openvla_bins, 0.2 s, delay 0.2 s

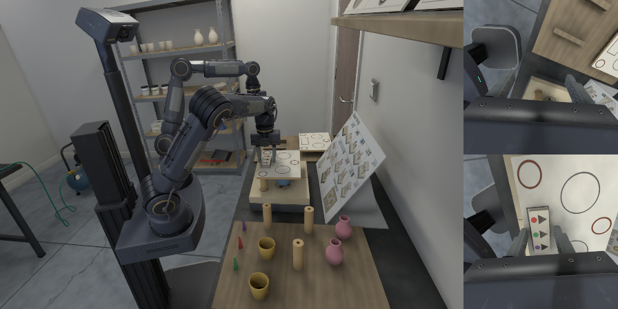R 142 19 1034, 11 89 45, 97 0 -24, 46. L 118 -182 1244, 13 93 35, 99 -15 4, 90. Base. Camera 644, -12 -89 -45

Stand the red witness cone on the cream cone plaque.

126 118 121 128 128 128 107 128 128 128 128 128 128 209 128 128 128
